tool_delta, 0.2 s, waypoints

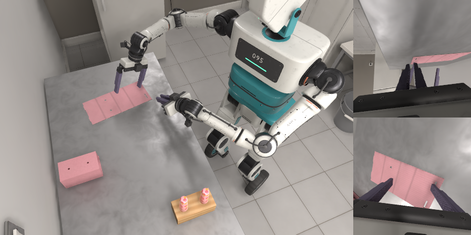R -241 986 909, -29 93 -23, 70 38 61, 127. L -75 968 823, -56 51 65, -76 0 -65, 14. Base. Camera 1027, 0 81 59, 100 0 0

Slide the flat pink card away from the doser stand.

R462527492500498501501 L500500500500500500500
